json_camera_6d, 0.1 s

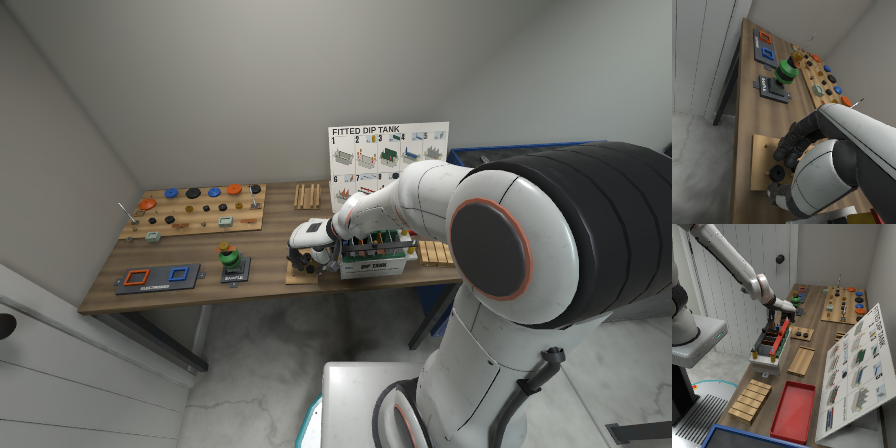R -76 127 786, 0 67 74, -91 -31 28, 34, tips 21 39 177, 34 94 178, 9 94 178, -14 57 94, -30 56 85. Base. Camera 710, 0 -66 -75
{"arm": {"position": [-0.076, 0.127, 0.786], "rotation": [-0.419, 0.671, -0.612, -0.908, -0.313, 0.279], "gripper": 0.034, "thumb": [0.021, 0.039, 0.177], "index": [0.034, 0.094, 0.178], "middle": [0.009, 0.094, 0.178], "ring": [-0.014, 0.057, 0.094], "little": [-0.030, 0.056, 0.085]}, "base": [0.000, 0.000, 0.000]}

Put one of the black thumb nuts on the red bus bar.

{"arm": {"position": [-0.076, 0.132, 0.793], "rotation": [-0.419, 0.671, -0.612, -0.908, -0.315, 0.276], "gripper": 0.028, "thumb": [0.021, 0.043, 0.177], "index": [0.034, 0.091, 0.178], "middle": [0.009, 0.090, 0.178], "ring": [-0.014, 0.057, 0.093], "little": [-0.030, 0.056, 0.084]}, "base": [0.000, 0.000, 0.000]}
